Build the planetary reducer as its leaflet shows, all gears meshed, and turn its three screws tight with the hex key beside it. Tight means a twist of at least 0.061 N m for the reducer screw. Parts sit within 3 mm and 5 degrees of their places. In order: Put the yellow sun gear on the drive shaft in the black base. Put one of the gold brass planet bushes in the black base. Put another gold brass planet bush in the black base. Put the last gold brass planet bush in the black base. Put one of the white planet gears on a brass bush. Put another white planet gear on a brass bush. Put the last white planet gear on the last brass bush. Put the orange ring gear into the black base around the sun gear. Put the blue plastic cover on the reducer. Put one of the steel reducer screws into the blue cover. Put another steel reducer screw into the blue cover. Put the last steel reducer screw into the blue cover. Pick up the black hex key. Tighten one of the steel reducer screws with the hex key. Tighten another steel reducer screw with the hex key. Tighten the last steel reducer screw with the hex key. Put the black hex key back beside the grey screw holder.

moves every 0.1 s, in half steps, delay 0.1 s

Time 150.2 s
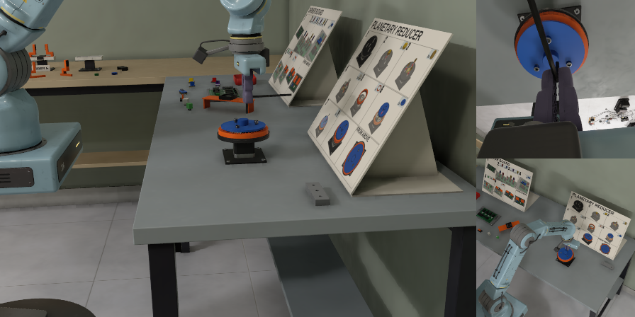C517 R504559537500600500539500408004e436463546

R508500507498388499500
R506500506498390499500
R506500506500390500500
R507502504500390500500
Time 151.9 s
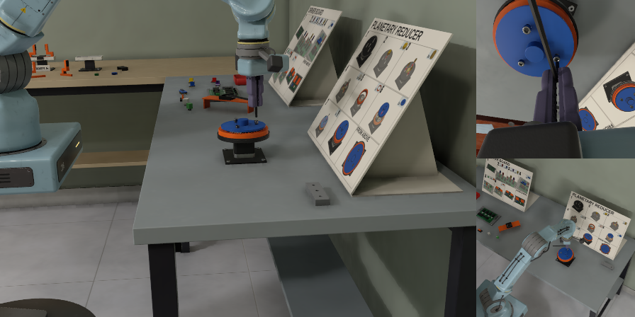C517 R507564539500600500580500560004e438469531

R500508500
hold
hold
R502502501502548501500
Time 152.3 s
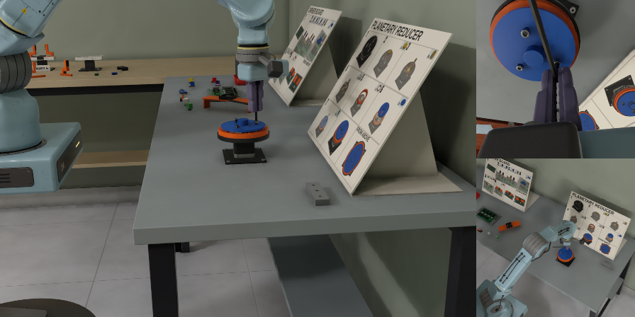C517 R507565539500600500580500560004e438469531

R501502503502594501500
R502502501500610500500
R502502501500614500500
R503502502500612500500
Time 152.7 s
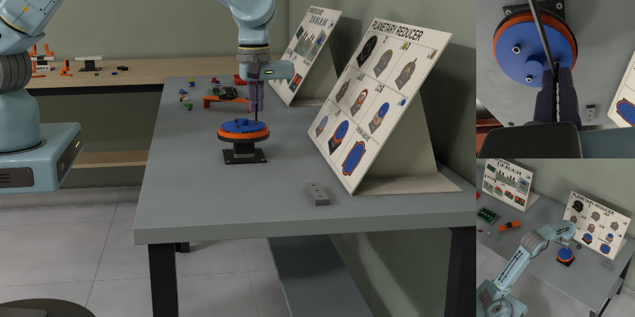C517 R507565539500600500600500498004e439468537

R503502502500614500500e508496545
R503502499500614500500
R503502499500610500500
R503502499500610500500
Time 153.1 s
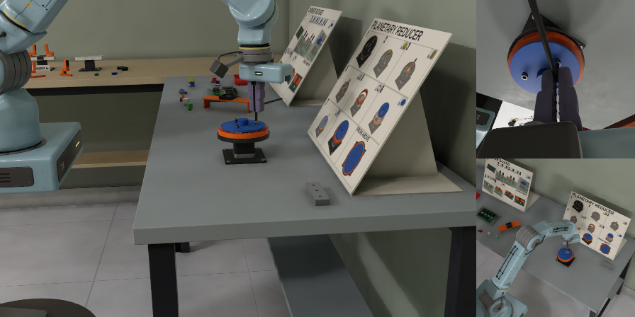C517 R508565539500600500564500423004e441467546

R503502499502612501500
R504502498502614501500
R502502497501612503500
R502502497499610502500
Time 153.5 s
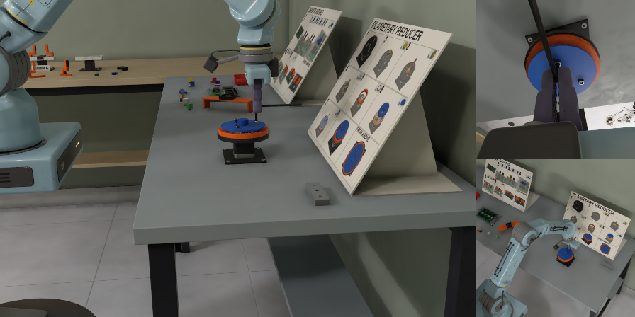C517 R508565539500600500483500401004e442468554

R501502498500610500500
R499502497500612500500
R499502497500612500500
R499502497502614501500
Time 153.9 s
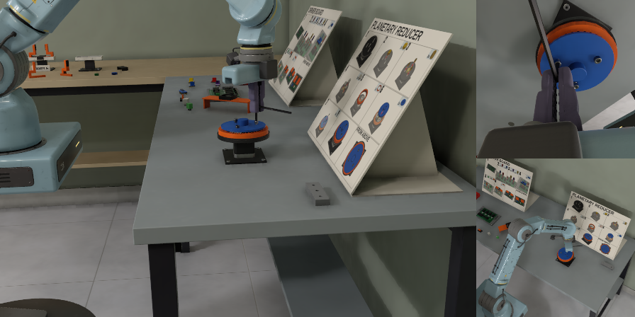C517 R508565538500600500415500447004e444470563

R499502497502612501500
R499502497500612500500
R498502499500612500500e510522548
R498502499501610498500
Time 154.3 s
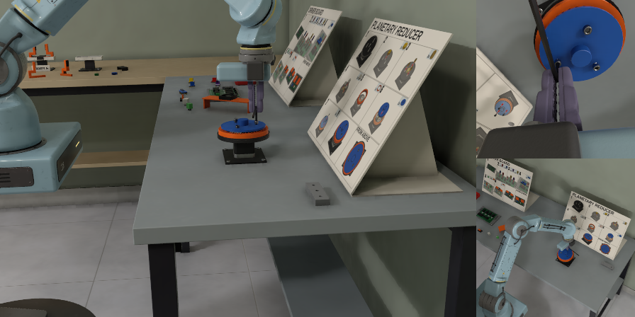C517 R508565538499600500404499530004e446474572

R498502499501612498500
R497502501500612500500
R497502501500612500500
R499502502500612500500
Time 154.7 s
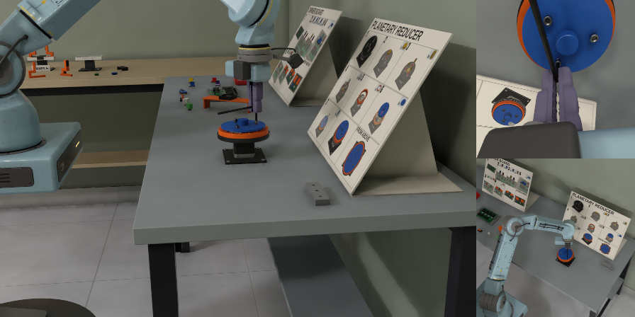C517 R507565538499600500460500592004e448480582

R499502502500608500500
R499502502500598500500
R499502502501582498500
R500502500498560499500
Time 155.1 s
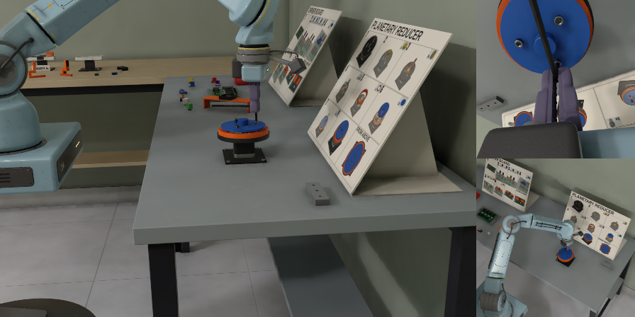C517 R507565538499600501536500593004e451487590

R502502501498540499500
R500502500500520500500
hold
R500502500500500500500
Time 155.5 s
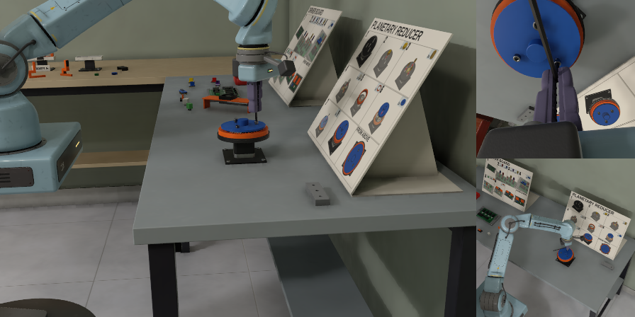C517 R507565539500600500558500581004e451489592

hold
R500502500500496500500
R501496498500482500500
R501490498500462500500
R501488498500430500500
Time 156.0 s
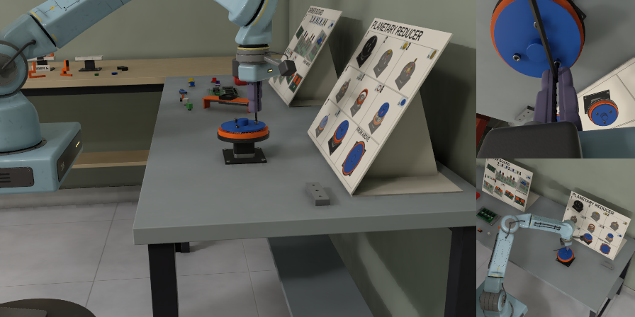C517 R507564539500600500550500586004e450487590

R502494497500404500500
R502496497500394500500
R501496498500392500500
R503498499500390500500
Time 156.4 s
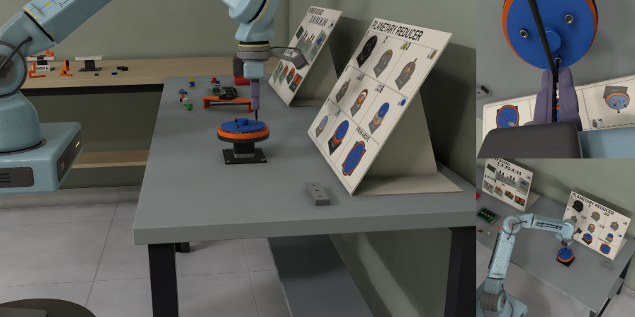C517 R507563538500600500471500596004e447478581

R503498499500390500500
R503498499500392500500
R503496499498392499500
R503498502498390499500
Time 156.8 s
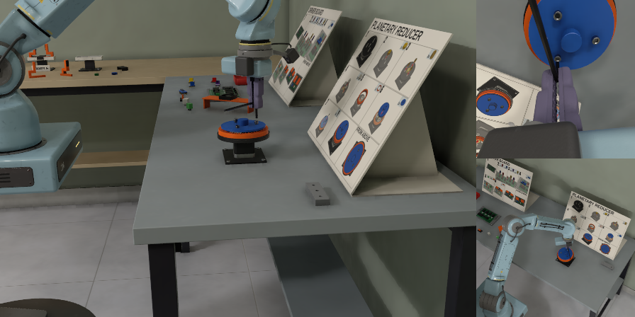C517 R508562538500600500414500551004e445472572

R502498504500392500500
R503498502499392502500
R502496501500390500500
R501496503500392500500
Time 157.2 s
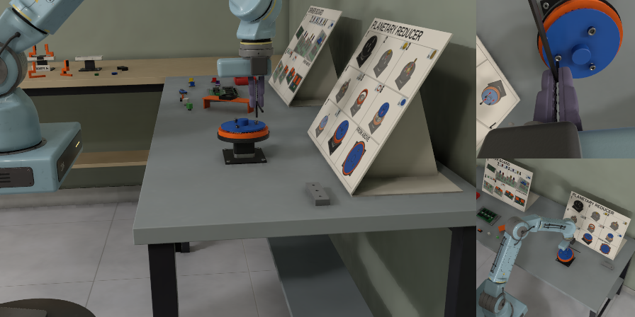C517 R509562538500600500404500471004e443469563

R501498503498390499500
R500498504498390499500
R498498503500392500500
R499498502500390500500
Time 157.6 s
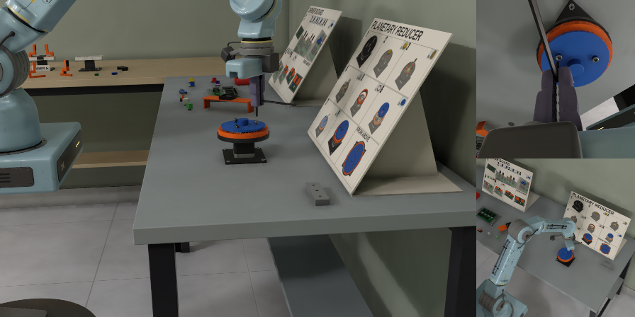C517 R509561539500600500467500406004e441467554

R499498502498390499500
R498498503498392499500
R498498503500392500500
R497498501500390500500
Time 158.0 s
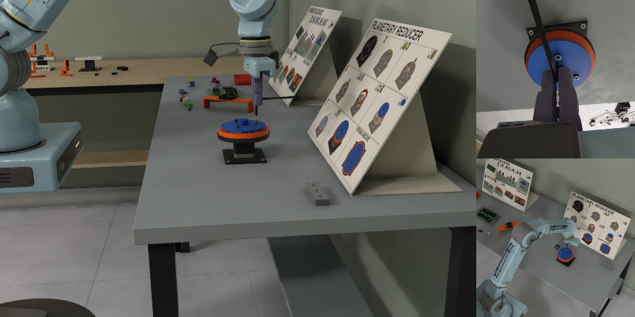C517 R508561540500600500539500408004e439466547

R496498500500392500500e493498473
R496498500498390499500
R497498501500388500500
R497500498500390500500
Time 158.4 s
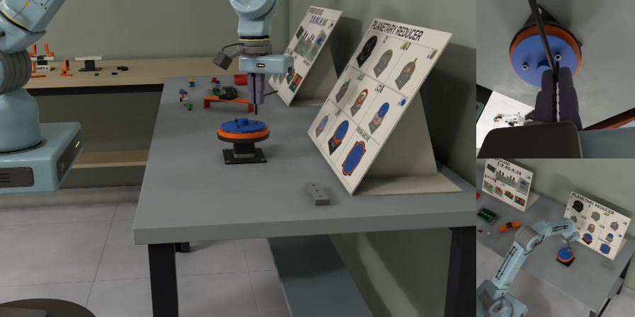C517 R508561540500600500595500468004e438466540

R498502496500392500500
R498500496500392500500
R499500497500392500500
R499500497500404500500
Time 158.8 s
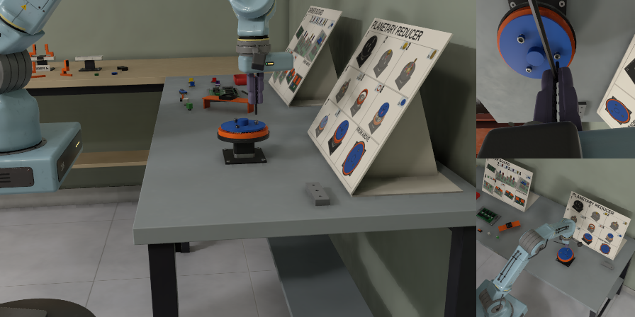C517 R507561539500600500582500557004e437467532

R499500497500420500500
R500500500500442500500
R500500500500462500500
R500500500500480500500
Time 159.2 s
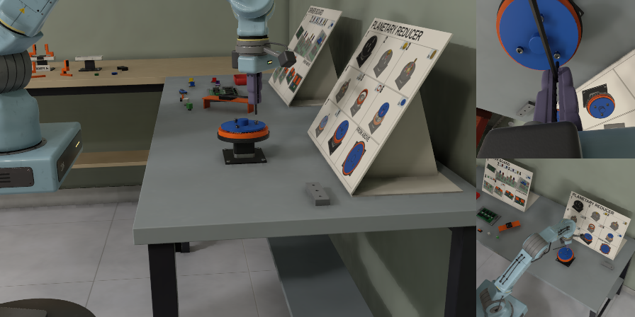C517 R507561539500600500548500588004e437468528

hold
hold
R500510500
R498520499
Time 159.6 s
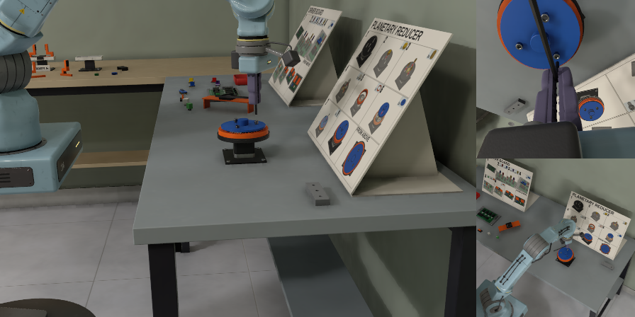C517 R507561539500600500545500589004e437468528

R500522500
R500516500
hold
R500508500
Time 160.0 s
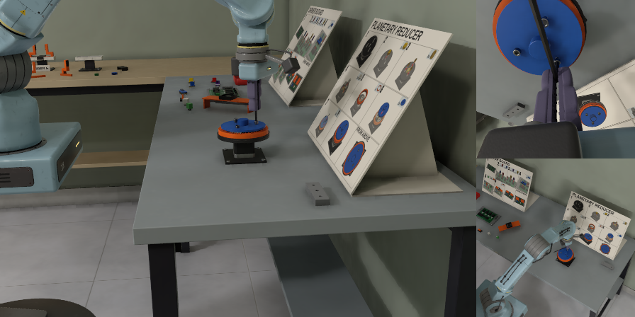C517 R507564539500600500545500589004e438469528

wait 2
R500500500
R499496497
R499500497
R500506500
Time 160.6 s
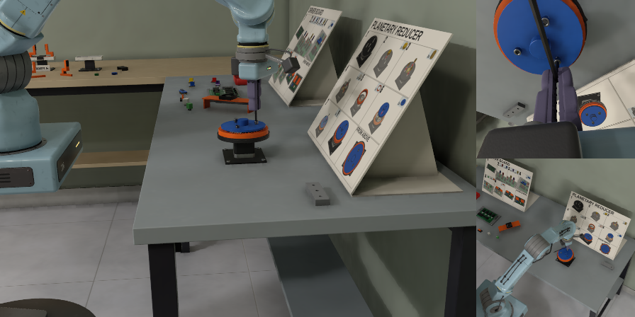C517 R507564538500600500545500589004e438469528

R502508501
hold
hold
R501506503500546500500
R501506503500594500500
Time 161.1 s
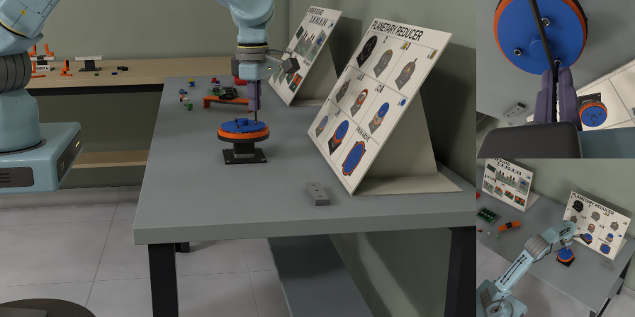C517 R507564539500600500558500582004e438469529

R501506503500610500500
R501506503500612500500
R502502501500614500500
R502502501500614500500
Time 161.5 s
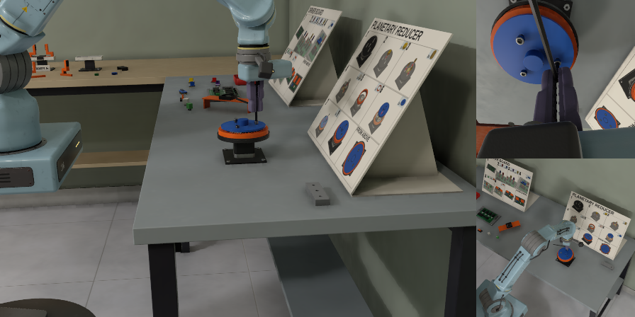C517 R507565539500600500598500521004e439468536

R502502501500612500500
R502502501499612502500
R503502499499610502500
R503502499500612500500
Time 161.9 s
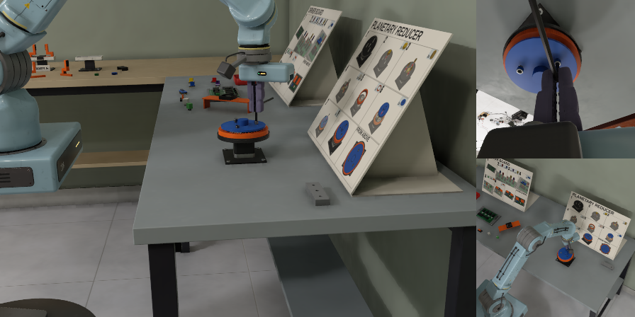C517 R508565539500600500579500439004e440467544

R501502498500612500500
R501502498500610500500
R501502498501612503500
R501502498501612503500
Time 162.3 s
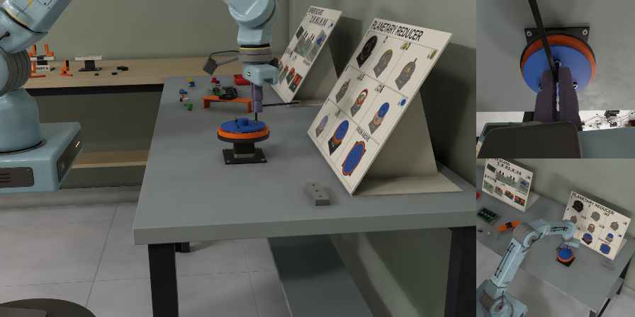C517 R508565539500600500496500400004e442468552

R501502498501612503500
R501502498500612500500e510510546
R499502497500612500500
R499502497502612501500
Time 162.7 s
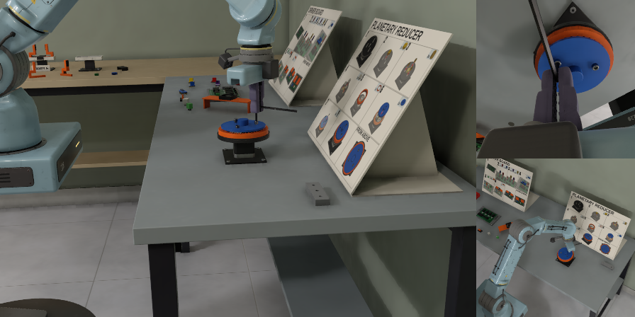C517 R508565539500600500429500430004e443469561

R499502497502614501500
R499502497500612500500
R499502497500612500500
R498502499502614501500
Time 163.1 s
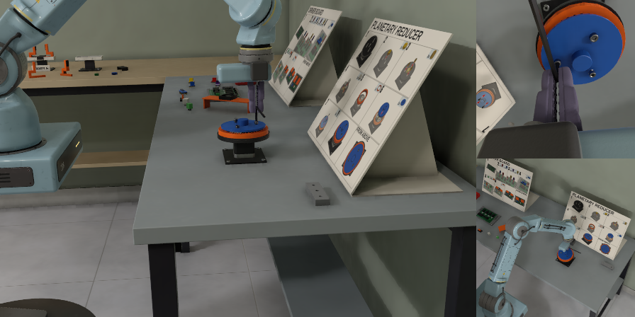C517 R508565538500600500402500519004e445473570

R498502499500612500500
R498502499500612500500
R498502499501612498500
R497502501501610498500
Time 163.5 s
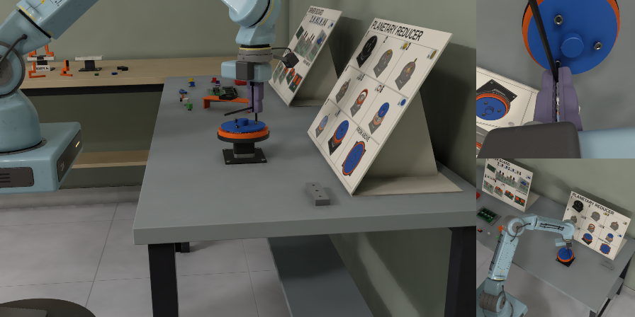C517 R508565538500600500450500587004e448478580

R497502501500612500500e514540550
R499502502500610500500
R499502502500598500500
R500502500500580500500
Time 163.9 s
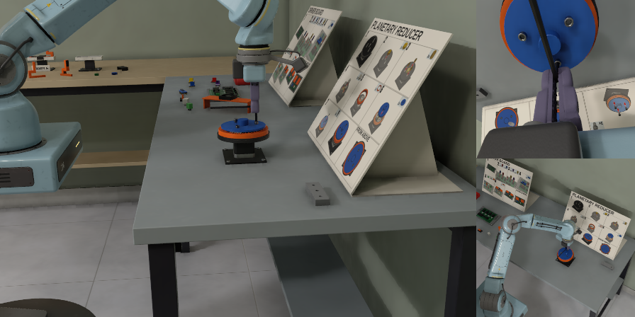C517 R507565538500600500520500598004e450486589

R500502500500562500500
R500502500498540499500
R500502500498520499500
hold
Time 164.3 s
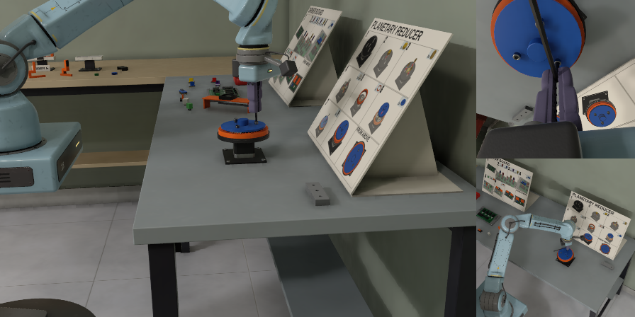C517 R507565539500600500558500582004e452490593

hold
R501494498500482500500
R501488498500460500500
R501488498500430500500
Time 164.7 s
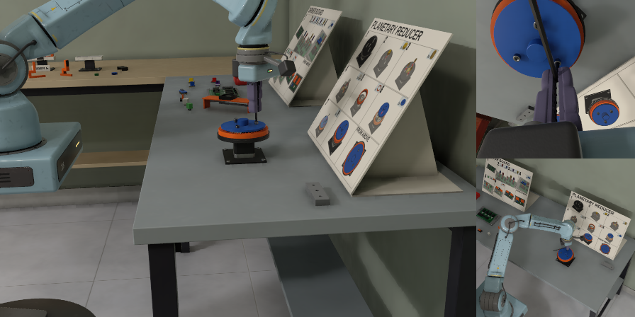C517 R507564539500600500551500586004e451488591

R501494498500404500500
R502498497500392500500
R504496498500390500500
R503496499500392500500
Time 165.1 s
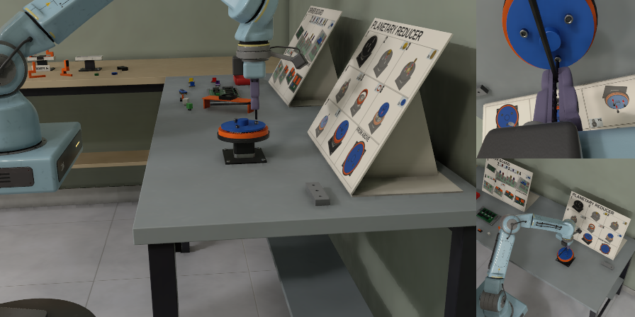C517 R507563538500600500481500598004e448479582

R502498501500392500500
R502498501500390500500
R504496500500390500500
R503496499498390499500
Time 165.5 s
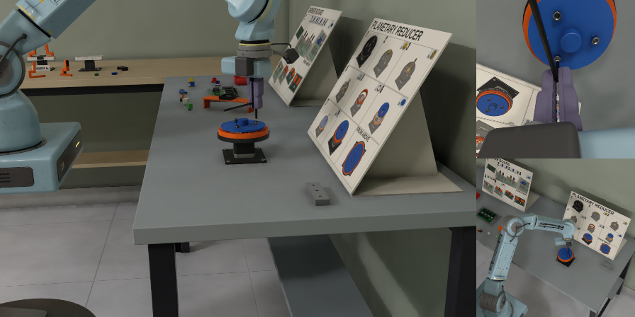C517 R508562538500600501409500542004e445473572

R502498501497392501500
R501498503499392502500
R502498504500392500500
R501498503500392500500
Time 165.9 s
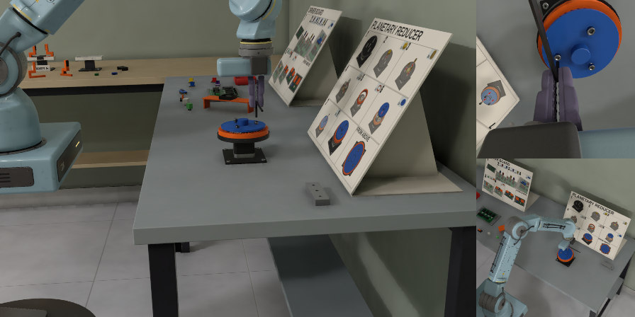C517 R508562538500600500404500471004e443469563

R500498504500392500500
R501498503498392499500
R499496502498392499500
R498498503500392500500
